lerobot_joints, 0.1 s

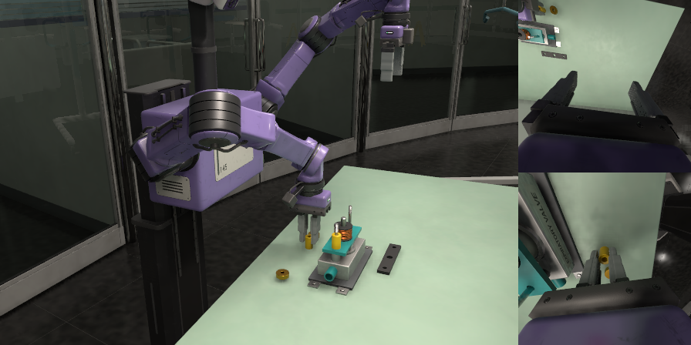R joints 123 26 57 123 -52 -72 11, 370 -58 31, 0 0 -100, -100 -4 0, 19. L joints 153 34 54 75 9 -139 86, 475 242 393, 0 0 -100, 0 100 0, 94. Torso joints 683. Base. Camera 793 -1079 609, -45 82 -35, 88 47 -3
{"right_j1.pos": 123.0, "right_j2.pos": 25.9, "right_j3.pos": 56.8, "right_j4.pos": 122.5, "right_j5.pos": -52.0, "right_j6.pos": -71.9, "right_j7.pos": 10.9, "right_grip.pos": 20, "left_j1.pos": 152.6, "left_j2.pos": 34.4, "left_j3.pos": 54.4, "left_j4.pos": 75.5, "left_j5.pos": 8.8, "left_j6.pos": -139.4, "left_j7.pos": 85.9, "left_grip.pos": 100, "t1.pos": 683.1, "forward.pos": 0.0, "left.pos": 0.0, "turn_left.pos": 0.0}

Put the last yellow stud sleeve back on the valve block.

{"right_j1.pos": 123.8, "right_j2.pos": 26.2, "right_j3.pos": 57.3, "right_j4.pos": 122.6, "right_j5.pos": -50.7, "right_j6.pos": -72.6, "right_j7.pos": 10.7, "right_grip.pos": 14, "left_j1.pos": 152.6, "left_j2.pos": 34.4, "left_j3.pos": 54.4, "left_j4.pos": 75.5, "left_j5.pos": 8.8, "left_j6.pos": -139.4, "left_j7.pos": 85.9, "left_grip.pos": 100, "t1.pos": 683.1, "forward.pos": 0.0, "left.pos": 0.0, "turn_left.pos": 0.0}
